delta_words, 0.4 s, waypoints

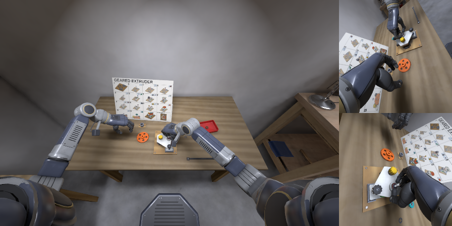R -2 673 359, 0 100 0, -82 0 57, 10, tips 17 29 107, 17 65 108, 6 43 71, -10 42 62, -21 39 57. L -258 606 366, 0 100 0, -94 0 -35, 39, tips 15 -20 124, 23 -74 125, 6 -74 125, -10 -40 66, -21 -39 59. Base. Head 0 50. Camera 733, 0 77 64, 100 0 0

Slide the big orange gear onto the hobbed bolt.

R up 4 open 1t500500500i500500500m500500502r500499503l500500502 L right 0 open 1t500500500i500500500m500500500r499500499l500500500 B500500500
